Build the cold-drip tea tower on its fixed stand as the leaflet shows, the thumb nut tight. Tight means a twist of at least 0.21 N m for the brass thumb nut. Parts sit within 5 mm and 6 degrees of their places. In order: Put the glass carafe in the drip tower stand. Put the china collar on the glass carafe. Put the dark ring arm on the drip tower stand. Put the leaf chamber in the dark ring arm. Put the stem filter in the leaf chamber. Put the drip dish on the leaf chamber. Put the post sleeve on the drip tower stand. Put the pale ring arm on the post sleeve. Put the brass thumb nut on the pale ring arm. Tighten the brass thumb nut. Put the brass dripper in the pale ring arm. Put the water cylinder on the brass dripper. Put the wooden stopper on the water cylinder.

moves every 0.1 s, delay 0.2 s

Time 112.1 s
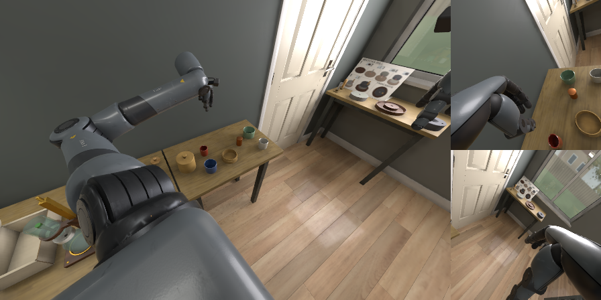C546 R607543317500600501577499564096t517487622i529606623m506607625r482607621e605521217 L480590405500600500482500402020t517471624i525435624m506435625r487459567e412564319 E550546

B500500562
L499500500 B500500566
B500500569
R499499500 B500500572
B500500575
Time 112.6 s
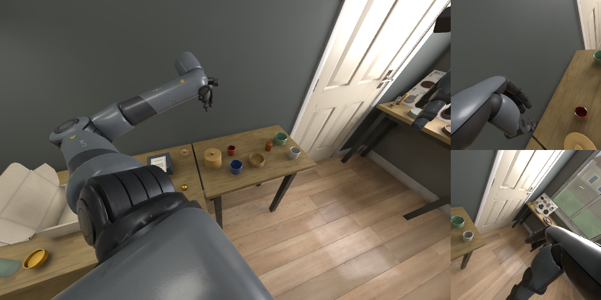C546 R607544317500600501577499564096t517487622i529606623m506607625r482607621e605521217 L479590405500600500482500402020t517471624i525435624m506435625r487459567e412564318 E550546

R499500500 L499499499 B500500578
B500500579
B500500581
B500500583
B500500584
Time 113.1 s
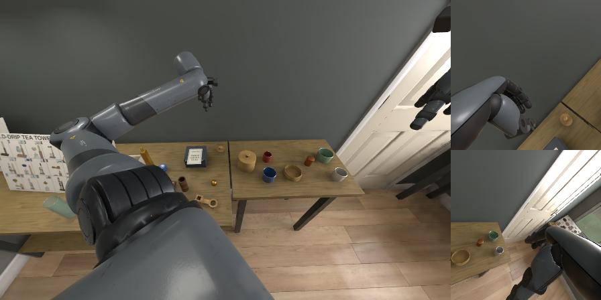C546 R607544317500600501577499564096t517487622i529606623m506607625r482607621e605521217 L479590405500600500482500402020t517471624i525435624m506435625r487459567e412564318 E550546

B500500585
B500500585
B500500586
B500500586
B500500586
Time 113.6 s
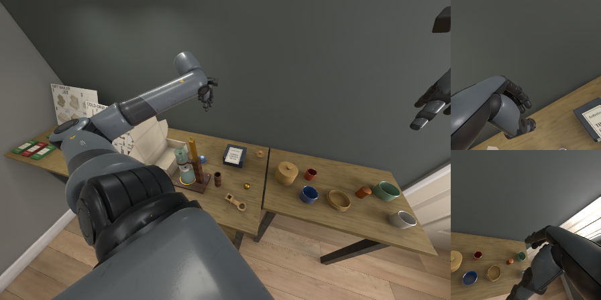C546 R607544317500600501577499564096t517487622i529606623m506607625r482607621e605521217 L479590405500600500482500402020t517471624i525435624m506435625r487459567e412564318 E550546

B500500585
B500500584
B500500583
B500500582
B500500580
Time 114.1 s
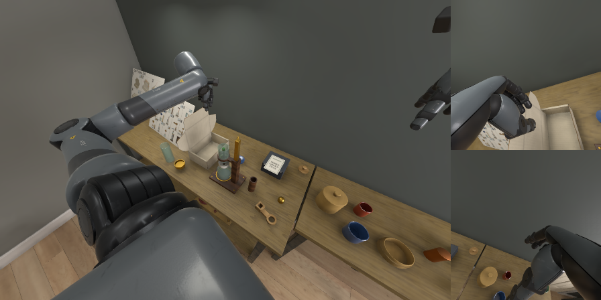C546 R607544317500600501577499564096t517487622i529606623m506607625r482607621e605521217 L479590405500600500482500402020t517471624i525435624m506435625r487459567e412564318 E550546

B500500578
B500500575
B500500572
B500500569
B500500566
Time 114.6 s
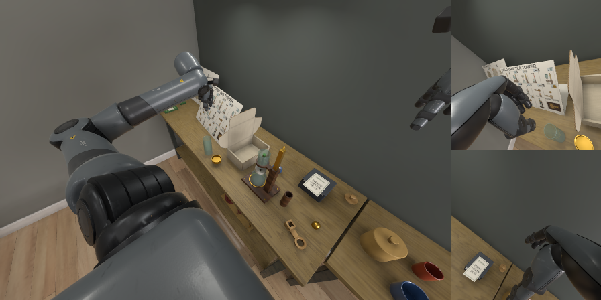C546 R607544317500600501577499564096t517487622i529606623m506607625r482607621e605521217 L479590405500600500482500402020t517471624i525435624m506435625r487459567e412564318 E550546

B500500563
B500500560
B500500556
R501499499 L501500500 B500500551
B500500546
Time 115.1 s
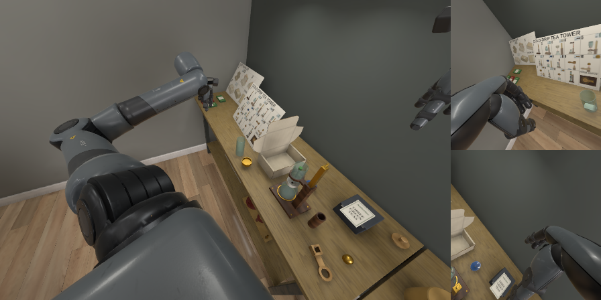C546 R607544317500600501577499564096t517487622i529606623m506607625r482607621e605521217 L479590405500600500482500402020t517471624i525435624m506435625r487459567e412564318 E550546

R501500499 B500500542
L501499499 B500500539
B500500534
B500500529
B500500524
